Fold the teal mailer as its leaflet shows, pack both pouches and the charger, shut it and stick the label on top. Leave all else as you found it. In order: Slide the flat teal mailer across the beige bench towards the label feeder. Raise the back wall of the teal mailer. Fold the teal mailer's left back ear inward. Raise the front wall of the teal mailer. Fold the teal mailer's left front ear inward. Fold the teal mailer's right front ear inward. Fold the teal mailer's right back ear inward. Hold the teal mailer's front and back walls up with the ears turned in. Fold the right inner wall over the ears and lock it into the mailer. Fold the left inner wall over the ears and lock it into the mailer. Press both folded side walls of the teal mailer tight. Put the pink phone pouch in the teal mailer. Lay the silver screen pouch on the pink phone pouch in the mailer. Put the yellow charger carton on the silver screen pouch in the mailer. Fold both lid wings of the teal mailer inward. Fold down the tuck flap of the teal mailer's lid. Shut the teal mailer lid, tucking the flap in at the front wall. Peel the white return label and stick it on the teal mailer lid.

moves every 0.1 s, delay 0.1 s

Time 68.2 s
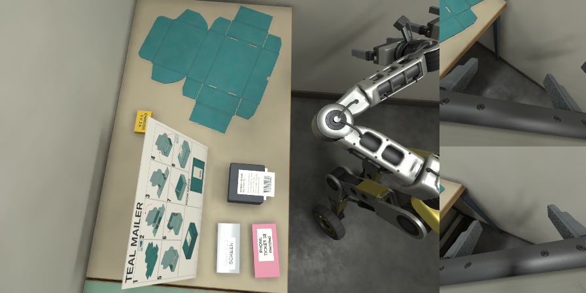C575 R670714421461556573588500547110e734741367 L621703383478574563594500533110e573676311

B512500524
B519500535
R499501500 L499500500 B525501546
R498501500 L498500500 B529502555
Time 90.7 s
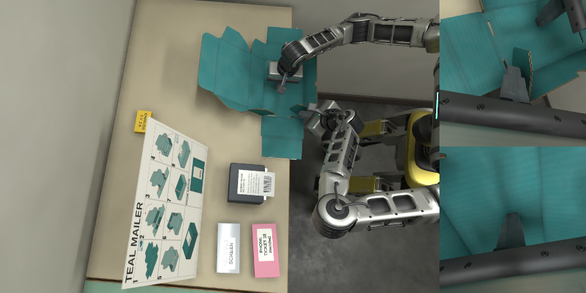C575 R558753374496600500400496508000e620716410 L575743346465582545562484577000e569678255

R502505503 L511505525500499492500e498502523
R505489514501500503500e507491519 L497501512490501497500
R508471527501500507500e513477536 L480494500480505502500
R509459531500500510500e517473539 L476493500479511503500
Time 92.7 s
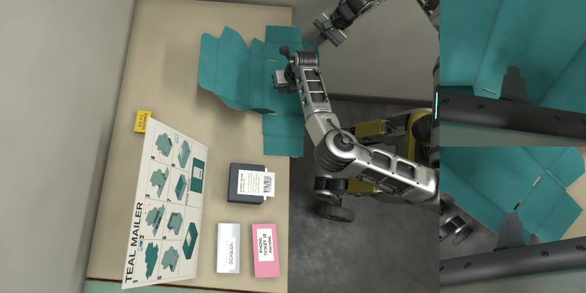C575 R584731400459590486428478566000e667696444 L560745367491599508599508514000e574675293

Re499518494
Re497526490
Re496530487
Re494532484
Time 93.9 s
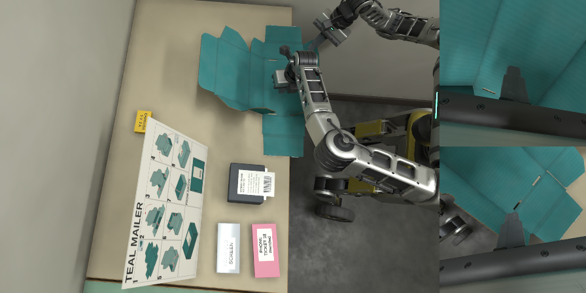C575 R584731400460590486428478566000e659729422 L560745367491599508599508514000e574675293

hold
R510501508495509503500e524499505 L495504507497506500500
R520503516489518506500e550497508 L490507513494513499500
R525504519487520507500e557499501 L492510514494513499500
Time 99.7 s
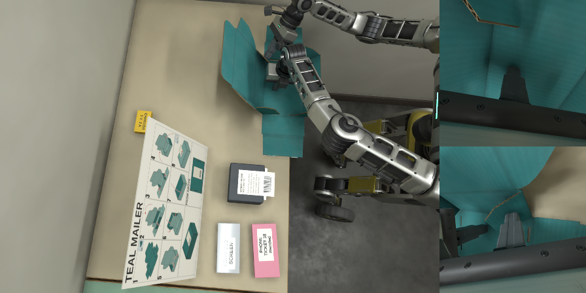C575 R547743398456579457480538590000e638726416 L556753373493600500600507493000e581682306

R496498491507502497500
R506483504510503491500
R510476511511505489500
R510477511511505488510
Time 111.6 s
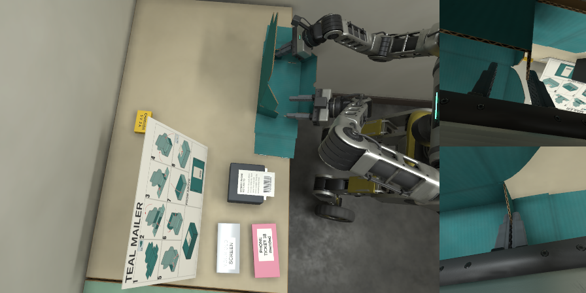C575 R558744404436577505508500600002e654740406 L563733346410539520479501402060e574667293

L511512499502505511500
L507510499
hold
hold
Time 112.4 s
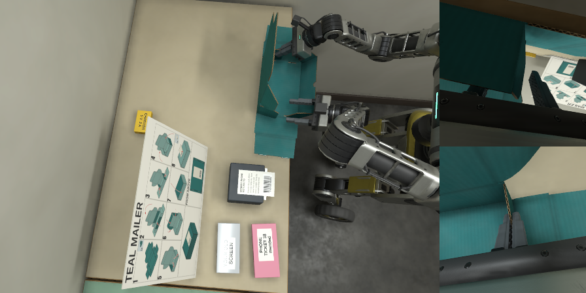C575 R558744404436577505508500600002e654740406 L562739345408533520479500402057e576671298

L484509501498495487500
L484510503498496487489
L484511504498498487500
L486511505498499489500
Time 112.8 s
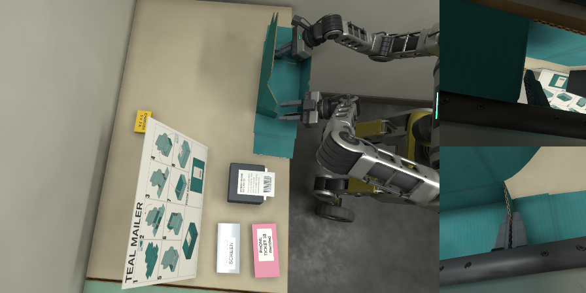C575 R558744404436577506508500600002e654740406 L556742345415552513485501401040e573669291

L491509504499499494500
hold
L499504503
hold
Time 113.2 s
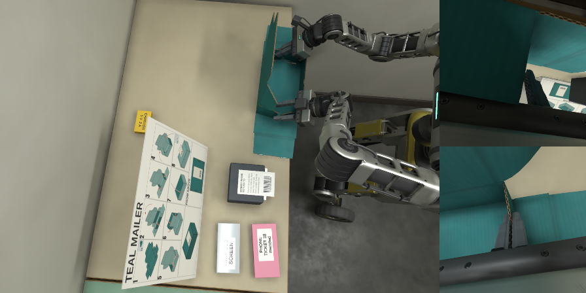C575 R558744404436577506508500600002e654740406 L553744346421560513485501401040e572668287

L500503502499499502480
hold
hold
L499504501
L499504501499499501480
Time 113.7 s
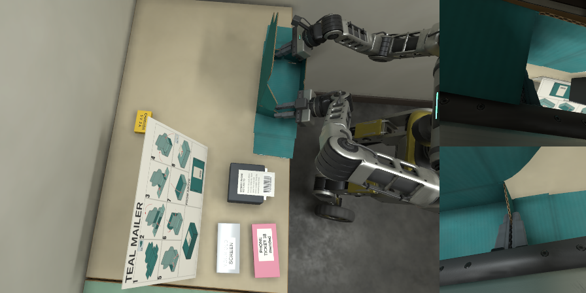C575 R558744404436577506508500600002e654740406 L553744346421559513485501401020e572668287

hold
hold
L499503500
R501504498 L499503499500499502500
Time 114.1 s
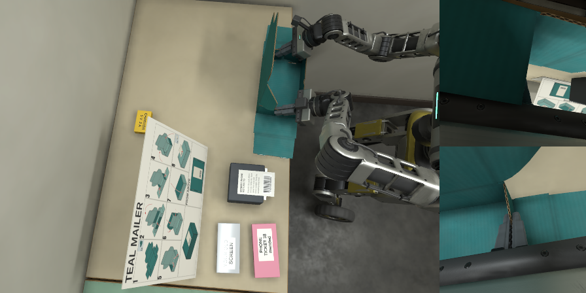C575 R558744404436577506508500600002e654740406 L553744347421560512485501401003e572668287

R503503494499496498500 L503503498500497502500
R505502491500493498500 L508503495500496502500
R505501491500493498500 L511503495500495502500
R503501494499496498500 L510502496500495502500
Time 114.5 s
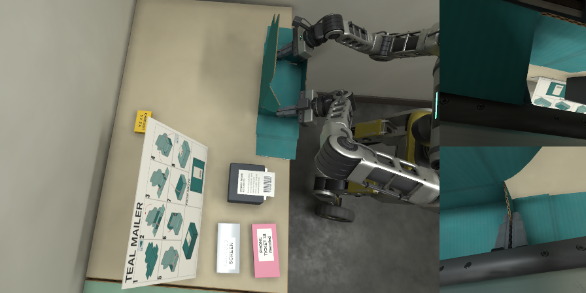C575 R559744402436577503504499600002e655740407 L556744345420560509489500401003e572669288

L506502498
hold
hold
R501501498500499498528 L501504500
R503497499
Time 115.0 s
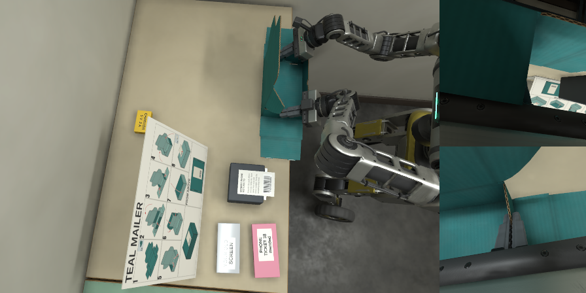C575 R559744402436577502502500600002e655739407 L558744344420559507492500400003e572670289

R513482500 L501505500500499501500
R523468504500500499490
R529472514500502503500
R531484526500503506489
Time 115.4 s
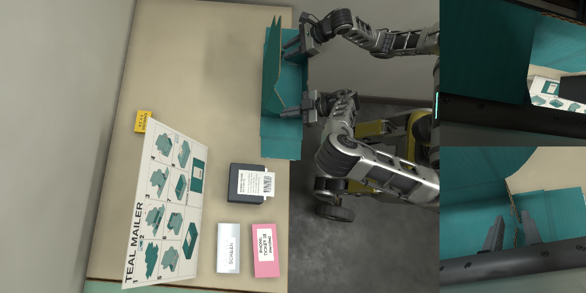C575 R565736402436577501501499600020e656738409 L558744344419559506492500400003e572670290

R531496533500505509500
R530506534500506511500
R530518528501508510500e560507474
R529528522501509509492e557507461 L500505500
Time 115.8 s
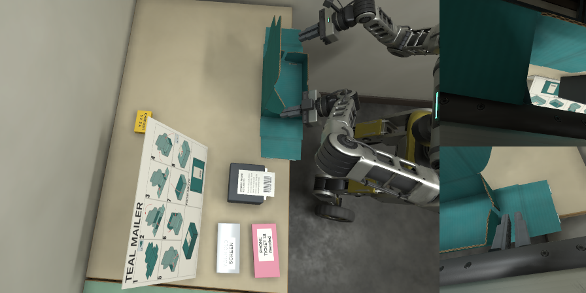C575 R579733415427568506508500600008e677739410 L558744344419559507492501400003e572670290

R527535516501509509500
R523538512502508508500
R509538508502505506500
R494536505501502504500
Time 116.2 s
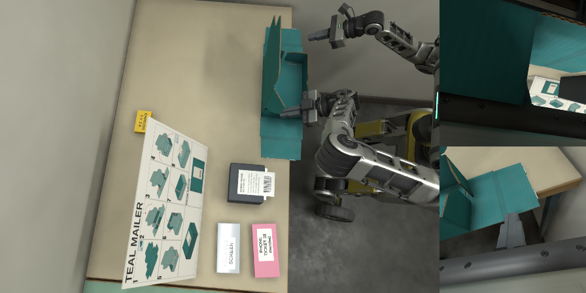C575 R591747422420558517521500598000e699740392 L558744344419559507492501400003e572670290

R481529504
R475518504
R480499503500499500500
R489481502500497501500
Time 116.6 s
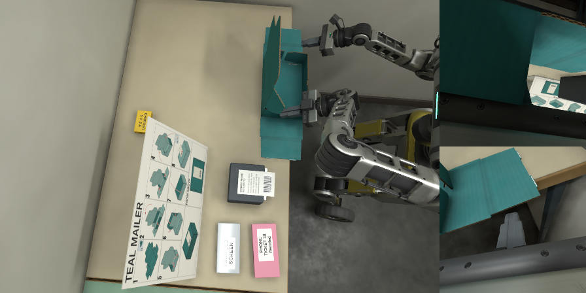C575 R584760424418554519523500597000e696742389 L558744344420559506492500400003e572670289

R494472502500495501500
R495471499500493501500
R495471495500491501500
R496472491500489500500
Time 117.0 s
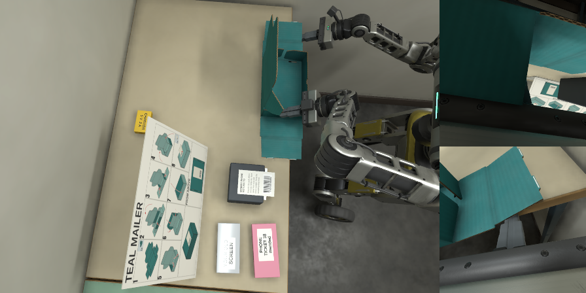C575 R581749425416553512514500599000e692740400 L558743344420559508493504400003e572670289

R497473487500488498500
R497474485500489498500
R496477482500489497500e488492520
R496480480500489496500
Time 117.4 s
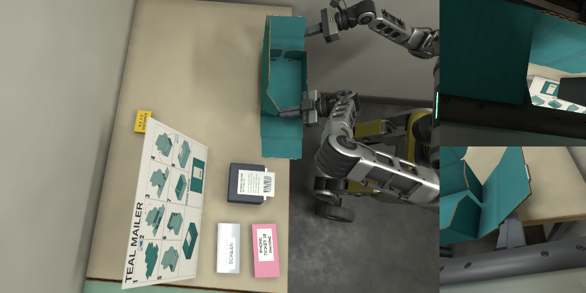C575 R579738420417555499499500600000e691736409 L558743345419558507494504400003e572670289

R495483477500490494500
R495486476501491493500
R495488476501491492500
R496490477501492492500
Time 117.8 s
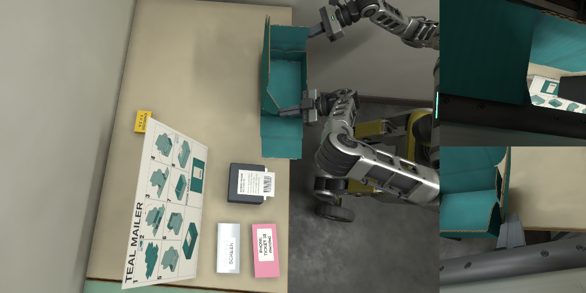C575 R578730410423562487484500599000e682732418 L558743345419558506494502400003e573670290

R498495486501496495500
R499499495
R499500499
hold
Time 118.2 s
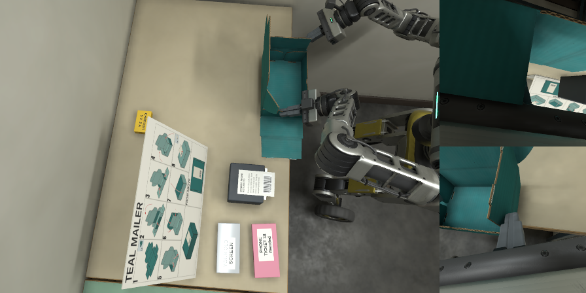C575 R577728404429568483477500597000e675729423 L558743345419558506493502400003e573670290

hold
hold
hold
R499500499
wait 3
R495500496501504494510
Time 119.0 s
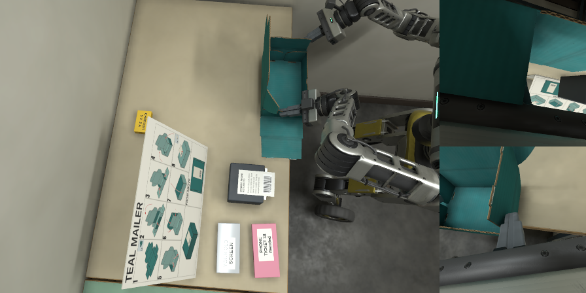C575 R577727403429568483477500597000e675729423 L558743345419558506493502400003e573670290

R491499493502509489521
R491500492502512488500
R493503490501513489516
R494507490500512489500
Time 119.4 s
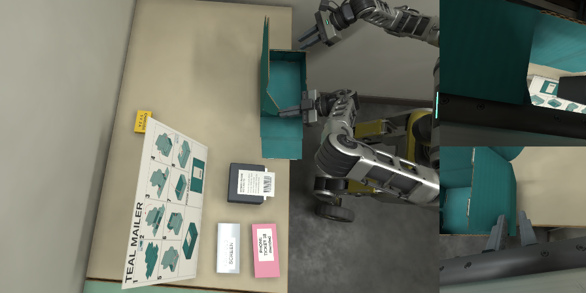C575 R574727402437577493488499599020e664728425 L557743344419558506494502400003e572670289

R495511490499511487511
R495516491499508486500e472497494
R496521492499505485500e478492500
R497524495500502487500e488491504
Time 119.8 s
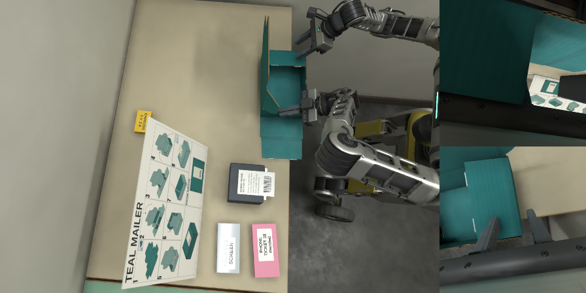C575 R572731398452588502504500600046e650727422 L557743345419558505494501400003e573670290

R498526498500501491497e497493505
R500526500500500495500e504499503
R500526500500500497494e508504500
R500525501500500499500
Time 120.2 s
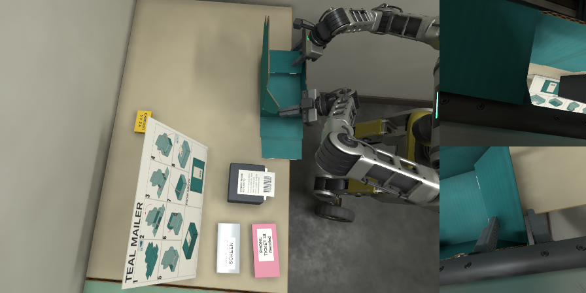C575 R571742397465594502506500600047e648724424 L557743345419558505494501400003e573670290

R500522503500500500477
R500513506
R501510506500500499490
R501510508501500498490
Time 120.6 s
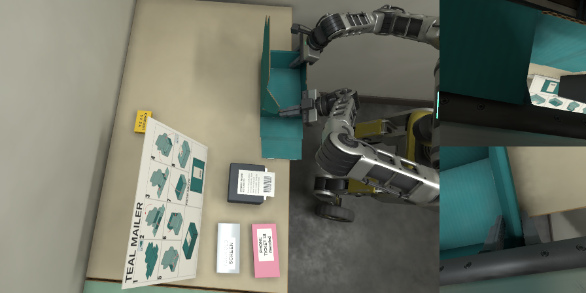C575 R571748398465594501506501600026e651725424 L557743345419558506494501400003e573670290

R501510509502500498490
R501510509503500498490
R501511508504500499490
R500513507504500499490
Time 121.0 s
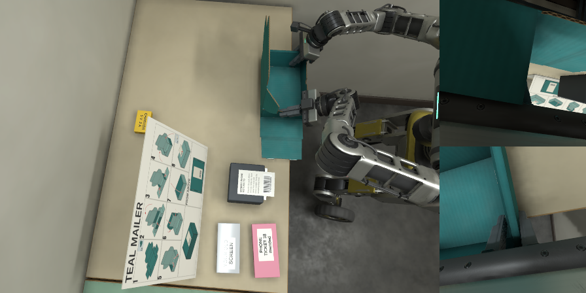C575 R572748398465594499506504600020e652725425 L557743344419558506494501400003e573670290

R500515506504501498491
R500516505503501498493
R501515503
R501512502501500498496
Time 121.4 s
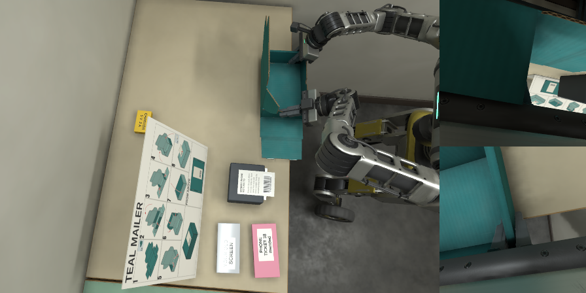C575 R572749400464593502506501600010e653725425 L557743344419558506494501400003e573670290

hold
hold
R501508501 L502505499500501499518
R501507500500500499504 L502504499500501499538
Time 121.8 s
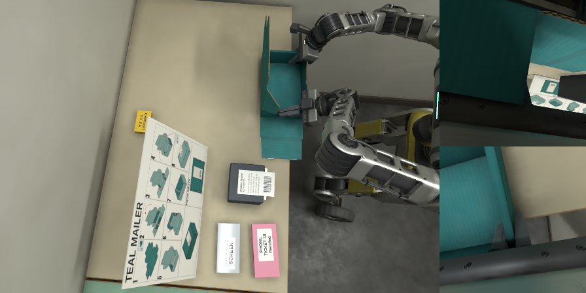C575 R572750400465594502506500600009e653725425 L557743344419558506494501400003e573670290

L502503499
L502498499
L509481496500500500500
L515465492503498499500
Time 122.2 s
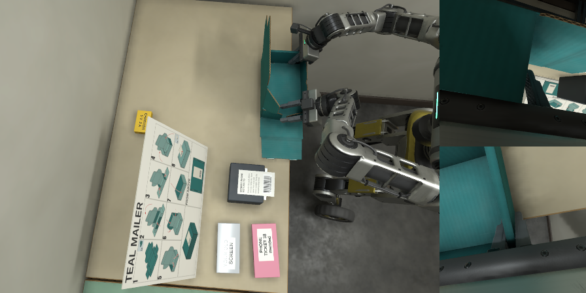C575 R572750400464593502506500600009e653725425 L558743344420559506494501400041e572670290

L511467490510491495500
L504477490516483490500
L500485491519479488503
L498488493520479488500
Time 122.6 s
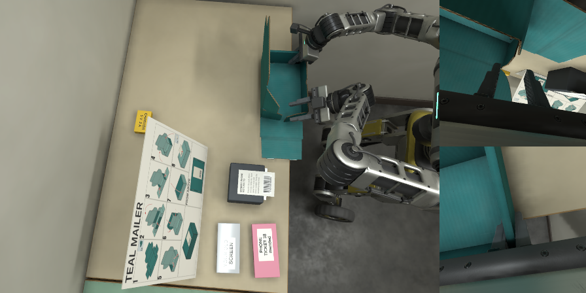C575 R572750400465593502506500600009e653725425 L563730340424565504508515401041e571664282

L498489493520480488500e496503474
L498489493520480488500e497503474
L498489494520479487500e497505472
L498489494520479487503
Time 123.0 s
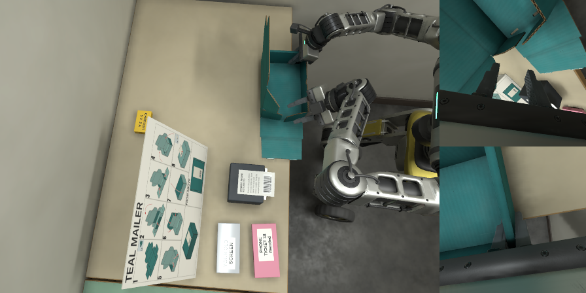C575 R572750400465594502506500600009e653725425 L562724337437577504542539418044e569666270

L498488494520480488500
L497488494520480488500
L497488494520480488500
L498487495520480488503
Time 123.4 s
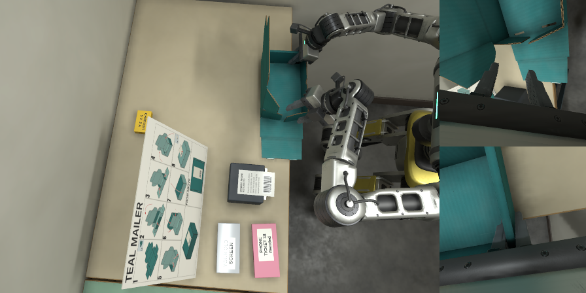C575 R572750400465594502506500600009e653725425 L561718333452587513576548456047e569670255

L498487495520480487500
L497487496520480487500
L495487497520479488500
L492486498520479488500
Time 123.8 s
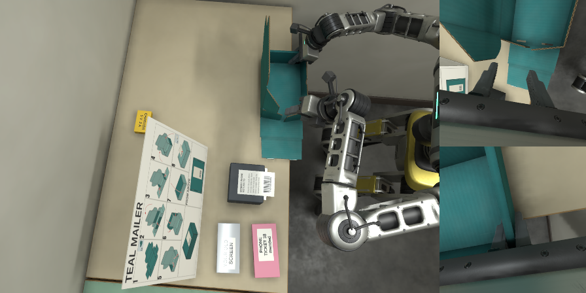C575 R572750400465594502506500600009e653725425 L561713331462589525591541491050e570673247

L488486499520480488500
L484486501520480488500e506504483
Re500502499 L481486503520480488500
L480487505519481488500
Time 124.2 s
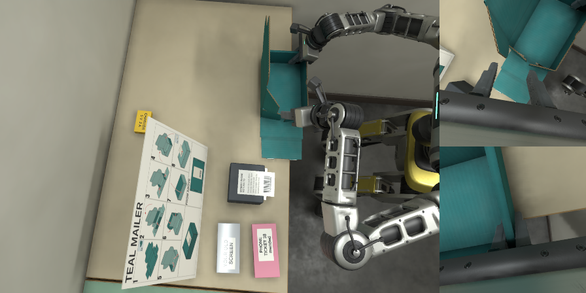C575 R572750400465593502506500600009e652726425 L556706331468585542593520531050e573676238

L481499509515485491500
L484511512510490494500
L490509509505495497500
hold
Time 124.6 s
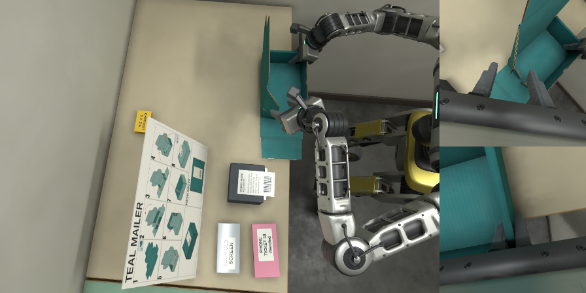C575 R572750400465594502506500600009e653725425 L548706335469578554584496555050e574681236

hold
hold
L495510508499499500500
L491520514499497499500
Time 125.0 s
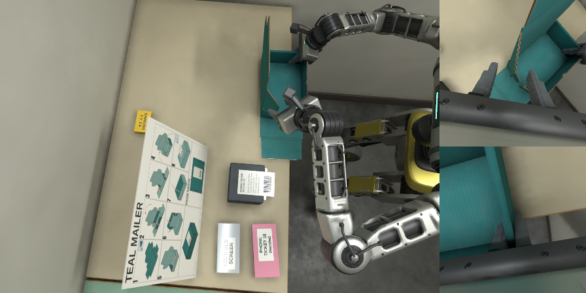C575 R572750400465594502506500600009e653725425 L547706335468578554583496555050e574681236

L491523516500497498500
L491521514500497499500
L494513509
hold
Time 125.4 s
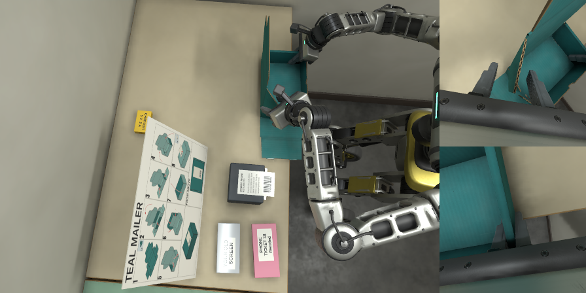C575 R572750400465594502506500600009e653725425 L543715342468579552581495559050e572685243

L500501501
L500501501500500500476
hold
L500500500
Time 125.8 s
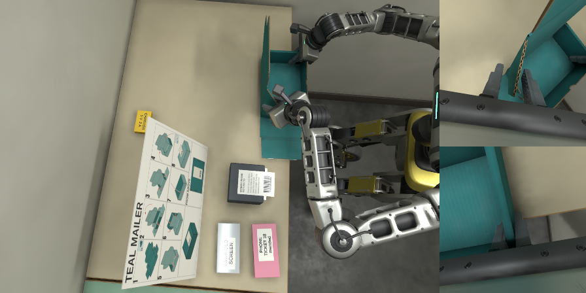C575 R572750400465594502506500600009e653725425 L543716342467579552581495559026e572685243

hold
hold
L499500501500500500475
hold
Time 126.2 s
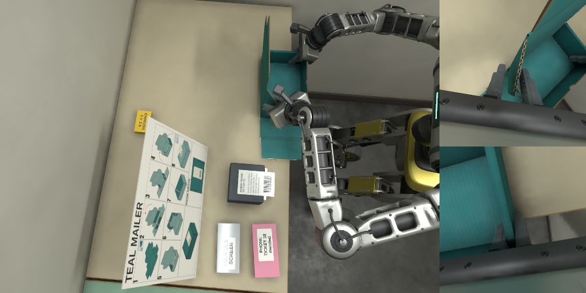C575 R572750400465594502506500600009e653725425 L543715342467579552581495559011e572685243

hold
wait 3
L499501500500501500500
L500501499500507502500
L500501498500513505500
